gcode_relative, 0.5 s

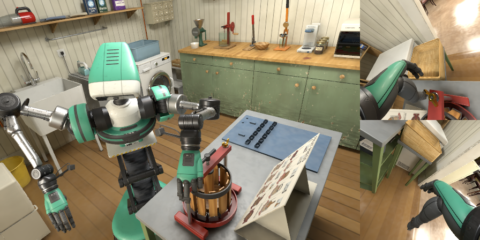R 367 -346 33, 0 -1 -100, 97 26 0, 96, tips 15 -12 123, 21 105 125, 4 106 125, -12 107 122, -28 104 102. L 661 104 263, 0 0 -100, -86 51 0, 43, tips 13 -16 124, 24 -74 125, 6 -74 125, -10 -41 66, -22 -39 60. Base. Camera 1122 -41 808, -82 27 -50, 36 93 -10

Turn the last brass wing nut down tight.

T2 G91 G1 X-26.9 Y-10.6 Z-0.4 A0.0 B0.3 C10.0 S37.6
T2 M100 (thumb) 1.6 -1.6 -0.3
